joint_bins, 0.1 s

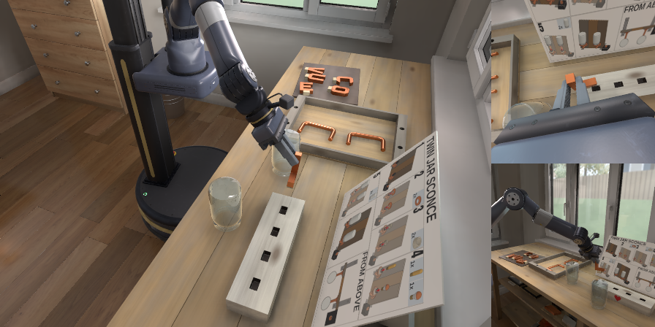R joints 55 59 55 42 43 100, 547 -509 169, 64 -11 -76, -5 -99 11, 14. Torso joints 497. Base. Camera 589 -1135 695, -19 73 -66, 97 25 -1

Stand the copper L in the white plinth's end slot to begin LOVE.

136 133 124 135 133 122 0 128 128 128 128
